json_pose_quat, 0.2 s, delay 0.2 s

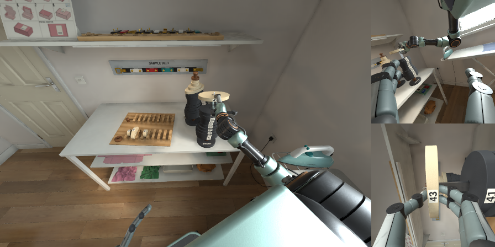R 591 -446 406, 92 -40 -2, -2 0 -100, 16, tips 0 -17 145, 12 16 146, -12 16 146. L 195 17 309, 15 -99 5, -90 -16 -40, 126, tips 0 75 145, 12 -74 147, -12 -74 147. Base. Head -26 43. Camera 126 -37 784, 66 -32 -68, -44 -90 0
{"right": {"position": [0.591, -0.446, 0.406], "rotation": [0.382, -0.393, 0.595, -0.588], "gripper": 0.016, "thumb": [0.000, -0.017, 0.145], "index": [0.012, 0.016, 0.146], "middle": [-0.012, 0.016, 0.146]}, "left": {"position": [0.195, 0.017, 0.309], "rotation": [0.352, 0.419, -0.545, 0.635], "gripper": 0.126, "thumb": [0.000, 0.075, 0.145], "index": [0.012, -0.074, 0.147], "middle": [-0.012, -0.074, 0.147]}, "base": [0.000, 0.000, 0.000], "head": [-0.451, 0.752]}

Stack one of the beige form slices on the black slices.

{"right": {"position": [0.590, -0.445, 0.369], "gripper": 0.001, "thumb": [0.000, 0.010, 0.131], "index": [0.012, -0.007, 0.136], "middle": [-0.012, -0.008, 0.135]}}
